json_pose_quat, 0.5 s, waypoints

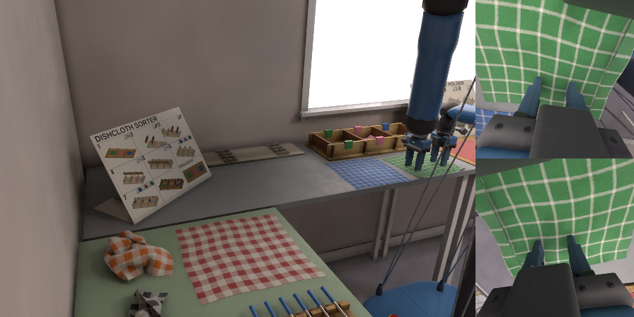R 330 -195 14, 0 0 -100, 100 1 0, 41. L 330 -57 13, 0 -1 -100, -100 -1 0, 43. Base. Camera -765 1124 629, 87 -32 -38, -34 -94 0
{"right": {"position": [0.330, -0.195, 0.014], "rotation": [0.000, -0.702, -0.712, -0.001], "gripper": 0.041}, "left": {"position": [0.330, -0.057, 0.013], "rotation": [0.002, 0.711, -0.703, 0.002], "gripper": 0.043}, "base": [0.000, 0.000, 0.000]}

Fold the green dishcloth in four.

{"right": {"position": [0.331, -0.196, 0.011], "gripper": 0.037}, "left": {"position": [0.330, -0.057, 0.011], "rotation": [0.001, 0.711, -0.704, 0.001], "gripper": 0.037}}
